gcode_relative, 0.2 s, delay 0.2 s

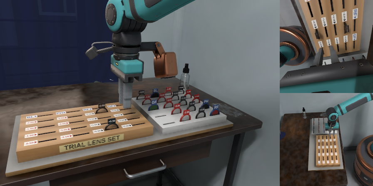R 583 127 105, 0 0 -100, 100 1 0, 22. Camera 68 317 338, 85 -39 -35, -40 -92 4

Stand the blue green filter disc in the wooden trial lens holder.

G91 G1 X18.4 Y-34.9 Z-2.1
